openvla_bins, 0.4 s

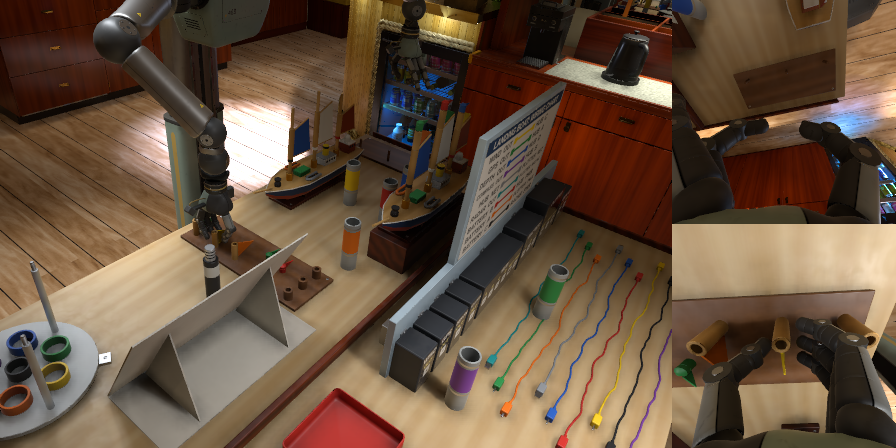R -327 28 1425, -8 82 57, -80 -40 45, 28, tips 0 -24 145, 23 22 147, 0 22 147, -23 22 146. L 228 -491 1749, -8 82 57, -56 -51 66, 32, tips 0 26 129, 23 -103 129, 0 -24 131, -23 -103 129. Base. Camera 1726, 7 -82 -57

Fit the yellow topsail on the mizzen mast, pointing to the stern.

128 128 128 128 128 128 31 128 132 128 128 123 128 128 123 128 128 124 128 128 128 128 128 128 128 64 128 128 128 128 128 128 128 128 128 128 128 128 128 128 128
